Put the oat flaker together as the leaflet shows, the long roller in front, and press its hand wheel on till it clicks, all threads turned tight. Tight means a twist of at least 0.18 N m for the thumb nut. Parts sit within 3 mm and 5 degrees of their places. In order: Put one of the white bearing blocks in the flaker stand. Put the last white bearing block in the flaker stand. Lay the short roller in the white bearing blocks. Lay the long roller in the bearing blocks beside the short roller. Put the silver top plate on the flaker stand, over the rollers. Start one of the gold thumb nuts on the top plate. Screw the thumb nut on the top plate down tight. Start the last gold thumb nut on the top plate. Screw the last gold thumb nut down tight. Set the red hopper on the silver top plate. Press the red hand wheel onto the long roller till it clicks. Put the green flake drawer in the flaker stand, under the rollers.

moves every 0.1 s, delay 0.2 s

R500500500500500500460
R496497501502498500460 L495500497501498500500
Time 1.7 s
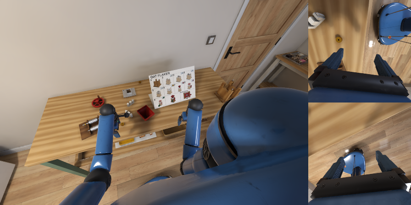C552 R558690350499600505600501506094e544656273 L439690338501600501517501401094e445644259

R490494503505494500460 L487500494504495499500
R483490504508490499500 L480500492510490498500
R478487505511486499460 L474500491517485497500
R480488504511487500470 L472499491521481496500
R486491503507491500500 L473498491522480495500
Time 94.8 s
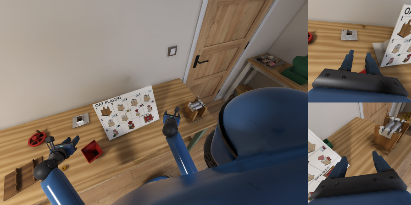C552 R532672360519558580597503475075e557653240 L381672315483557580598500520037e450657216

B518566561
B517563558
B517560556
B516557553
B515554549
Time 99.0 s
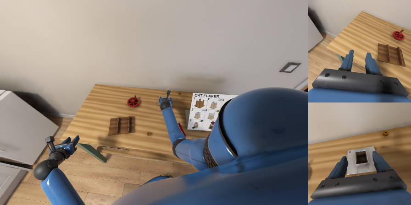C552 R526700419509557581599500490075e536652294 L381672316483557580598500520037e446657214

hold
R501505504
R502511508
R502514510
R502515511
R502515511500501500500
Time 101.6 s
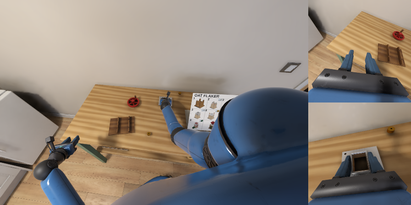C552 R528712427510558581599500489051e535646307 L381672316483557580598500520037e446657214

R501468499501500501500
R505461499501504502500
R510455500501509503500
R514450500501512504500
R516448500501515504500
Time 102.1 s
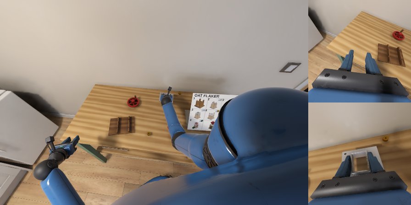C552 R529696427512558581599502484051e536648302 L381672316483557580598500520037e446657214

R517448500501516503500
R517447501502517503500
R516447500503518504500
R516447499503518505500
R516446500503518505500
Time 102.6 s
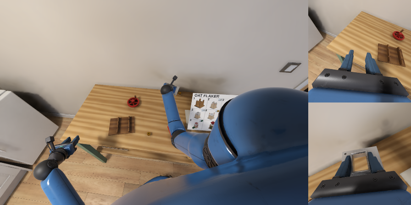C552 R538668427530558576590509457051e535647304 L381672315483557580598500520037e446657214

R517446500503518505500
R515450499504517505500
R513456499504515504500
R510465499503511503500
R507476500502506502500
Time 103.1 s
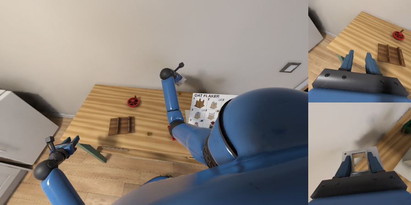C552 R546641426547558567571520432051e533641315 L381672315483557580598500520037e446657214

R504487500501503501500
hold
hold
R500499499501500500500
hold
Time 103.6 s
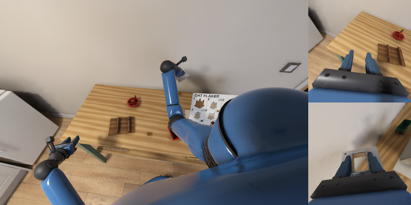C552 R549633427551558564564524427051e532637320 L381672315483557580598500520037e446657214

hold
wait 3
R500498498
hold
hold
hold
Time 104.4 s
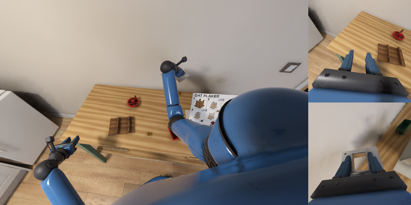C552 R549633426551557564564524427051e532637320 L381672315483557580598500520037e446657214

B499498497
B496493488
B492487475
R504500500 B487481462
B483476451
B479472442
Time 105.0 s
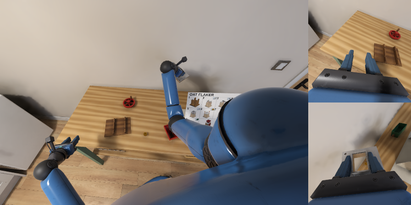C552 R550632426552557564564524427051e531637320 L382673315484557580598499520037e447657213

B477468435
B475466430
B474465427
B474465425
B475466428
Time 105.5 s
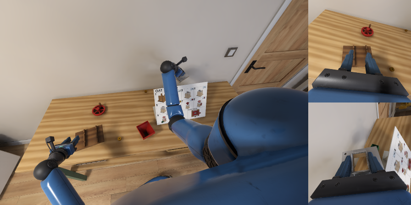C552 R549633426551557564564524427051e527637320 L381673315483557580598500520037e444657212

B476468432
B478470438
B482474447
B486479457
B490486469
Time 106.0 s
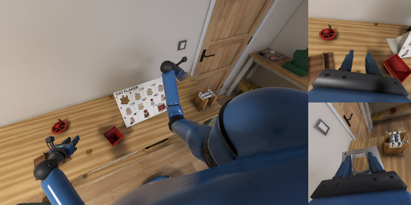C552 R549633426551557564564524427051e527637320 L380672315483557580598500520037e443657212

B494492481
hold
hold
hold
hold
